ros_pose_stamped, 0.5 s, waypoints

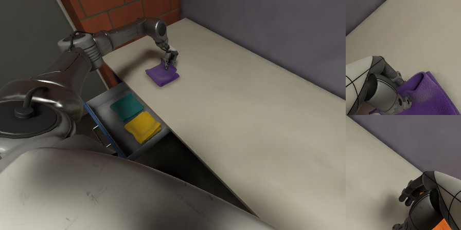R 373 -591 1003, 0 0 -100, 91 -41 0, 46, tips 14 20 134, 25 82 135, 6 82 135, -11 82 131. L 723 341 865, -25 12 -96, -86 42 28, 4, tips 17 -40 135, 25 -61 136, 6 -60 135, -11 -60 132. Base. Head 25 58. Camera 117 28 1430, 48 22 -85, 42 -91 0
right_pose: {position: {x: 0.3729, y: -0.5909, z: 1.0025}, orientation: {x: -0.840, y: -0.542, z: 0.003, w: 0.000}}
right_gripper: {position: 0.0455}
right_thumb: {thumb_x: 0.0135, thumb_y: 0.0199, thumb_z: 0.1343}
right_index: {index_x: 0.0250, index_y: 0.0816, index_z: 0.1350}
right_middle: {middle_x: 0.0064, middle_y: 0.0816, middle_z: 0.1351}
right_ring: {ring_x: -0.0115, ring_y: 0.0823, ring_z: 0.1311}
left_pose: {position: {x: 0.7234, y: 0.3411, z: 0.8646}, orientation: {x: 0.523, y: -0.841, z: -0.120, w: 0.074}}
left_gripper: {position: 0.0043}
left_thumb: {thumb_x: 0.0167, thumb_y: -0.0397, thumb_z: 0.1347}
left_index: {index_x: 0.0249, index_y: -0.0606, index_z: 0.1364}
left_middle: {middle_x: 0.0065, middle_y: -0.0598, middle_z: 0.1352}
left_ring: {ring_x: -0.0112, ring_y: -0.0595, ring_z: 0.1316}
base: {forward: 0.0000, left: 0.0000, turn_left: 0.000}
head: {pan: 0.435, tilt: 1.011}

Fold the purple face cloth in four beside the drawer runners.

right_pose: {position: {x: 0.3731, y: -0.5908, z: 1.0025}, orientation: {x: -0.840, y: -0.542, z: 0.002, w: 0.001}}
right_gripper: {position: 0.0453}
right_thumb: {thumb_x: 0.0134, thumb_y: 0.0206, thumb_z: 0.1343}
right_index: {index_x: 0.0250, index_y: 0.0817, index_z: 0.1350}
right_middle: {middle_x: 0.0064, middle_y: 0.0818, middle_z: 0.1352}
right_ring: {ring_x: -0.0115, ring_y: 0.0825, ring_z: 0.1311}
left_pose: {position: {x: 0.7313, y: 0.3374, z: 0.8651}, orientation: {x: 0.523, y: -0.840, z: -0.119, w: 0.074}}
left_gripper: {position: 0.0151}
left_thumb: {thumb_x: 0.0160, thumb_y: -0.0339, thumb_z: 0.1338}
left_index: {index_x: 0.0250, index_y: -0.0680, index_z: 0.1354}
left_middle: {middle_x: 0.0064, middle_y: -0.0689, middle_z: 0.1351}
left_ring: {ring_x: -0.0112, ring_y: -0.0684, ring_z: 0.1316}
base: {forward: 0.0000, left: 0.0001, turn_left: 0.000}
head: {pan: 0.434, tilt: 1.011}
